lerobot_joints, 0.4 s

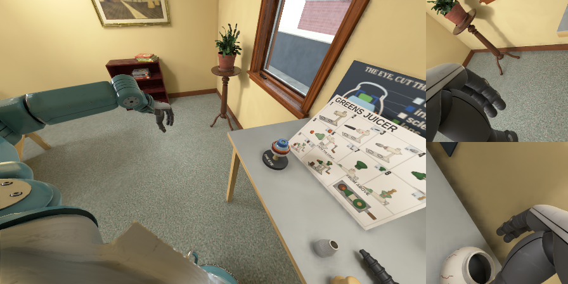R joints 41 54 -16 64 44 -62 16, 552 -593 75, 0 1 -100, 90 -44 0, 96, tips 15 -11 124, 21 104 125, 4 104 126. L joints 61 87 -58 117 60 -62 48, 460 431 172, 0 1 -100, -98 -19 0, 32, tips 15 -23 125, 21 -70 125, 4 -70 125. Torso joints 344. Base. Camera 128 38 544, 63 33 -70, 46 -89 0
{"right_j1.pos": 41.1, "right_j2.pos": 54.2, "right_j3.pos": -15.9, "right_j4.pos": 64.2, "right_j5.pos": 43.9, "right_j6.pos": -61.7, "right_j7.pos": 16.0, "right_grip.pos": 100, "right_thumb_x.pos": 15.0, "right_thumb_y.pos": -10.5, "right_thumb_z.pos": 123.5, "right_index_x.pos": 21.1, "right_index_y.pos": 103.9, "right_index_z.pos": 124.6, "right_middle_x.pos": 3.7, "right_middle_y.pos": 104.5, "right_middle_z.pos": 125.8, "left_j1.pos": 61.4, "left_j2.pos": 86.5, "left_j3.pos": -57.8, "left_j4.pos": 117.3, "left_j5.pos": 60.4, "left_j6.pos": -62.4, "left_j7.pos": 48.0, "left_grip.pos": 33, "left_thumb_x.pos": 14.9, "left_thumb_y.pos": -23.2, "left_thumb_z.pos": 124.7, "left_index_x.pos": 21.2, "left_index_y.pos": -69.6, "left_index_z.pos": 125.4, "left_middle_x.pos": 3.8, "left_middle_y.pos": -69.9, "left_middle_z.pos": 125.1, "t1.pos": 344.2, "forward.pos": 0.0, "left.pos": 0.0, "turn_left.pos": 0.0}

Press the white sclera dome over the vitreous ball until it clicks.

{"right_j1.pos": 39.5, "right_j2.pos": 50.7, "right_j3.pos": -16.7, "right_j4.pos": 58.1, "right_j5.pos": 42.5, "right_j6.pos": -55.1, "right_j7.pos": 14.1, "right_grip.pos": 100, "right_thumb_x.pos": 15.3, "right_thumb_y.pos": -10.3, "right_thumb_z.pos": 124.0, "right_index_x.pos": 21.0, "right_index_y.pos": 103.7, "right_index_z.pos": 125.2, "right_middle_x.pos": 3.8, "right_middle_y.pos": 104.7, "right_middle_z.pos": 125.7, "left_j1.pos": 61.4, "left_j2.pos": 86.5, "left_j3.pos": -57.8, "left_j4.pos": 117.3, "left_j5.pos": 60.4, "left_j6.pos": -62.3, "left_j7.pos": 48.0, "left_grip.pos": 33, "left_thumb_x.pos": 15.0, "left_thumb_y.pos": -22.6, "left_thumb_z.pos": 124.7, "left_index_x.pos": 21.2, "left_index_y.pos": -69.2, "left_index_z.pos": 125.4, "left_middle_x.pos": 3.9, "left_middle_y.pos": -70.0, "left_middle_z.pos": 125.3, "t1.pos": 344.2, "forward.pos": -0.2, "left.pos": -0.1, "turn_left.pos": 0.0}
